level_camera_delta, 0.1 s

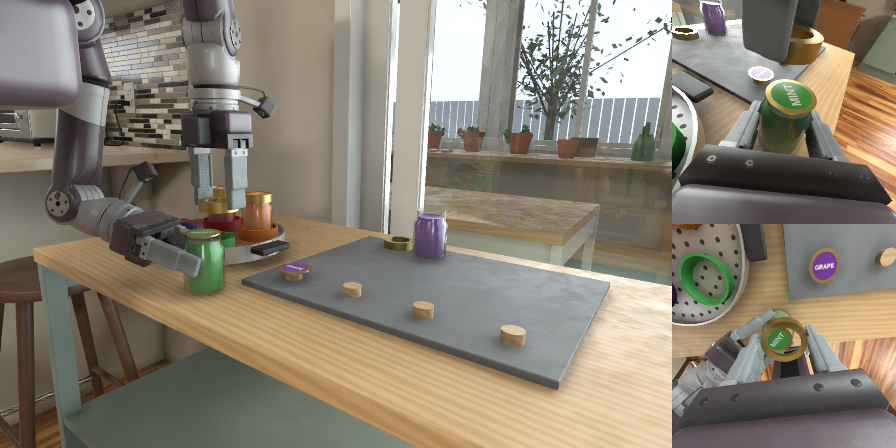R -168 109 648, 1 100 0, 84 -1 -55, 57. L -193 197 639, 92 32 -21, -22 -1 -98, 59. Base. Camera 245, 0 22 98, 100 -2 0

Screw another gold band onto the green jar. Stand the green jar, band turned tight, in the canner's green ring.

R479517492500474501490 L500500500500500500490 B500500500
